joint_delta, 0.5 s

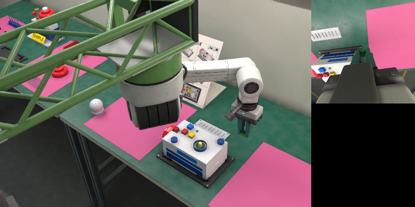R joints -65 64 96 104 -63 -90 -53, 738 50 130, 1 0 -100, 23 -97 0, 19. Torso joints 534. Base. Camera -32 -544 1068, 43 64 -64, 78 -61 -8

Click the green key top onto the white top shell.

R332458470585523420151489 T501 B500500500
